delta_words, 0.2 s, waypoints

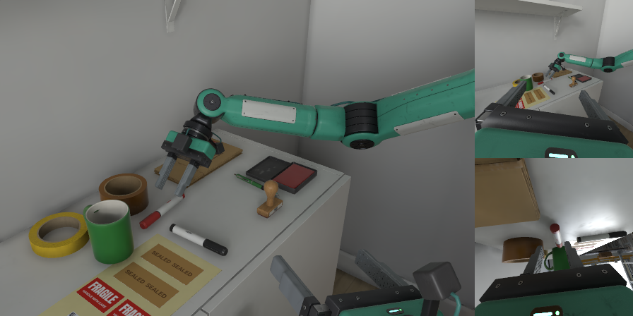R -144 540 819, -40 66 -64, 85 1 -53, 44. L 105 358 382, -39 7 92, 90 23 36, 110. Camera 582, 0 49 87, 100 -1 0

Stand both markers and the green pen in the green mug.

R right 1 L right 0 tipaway 0
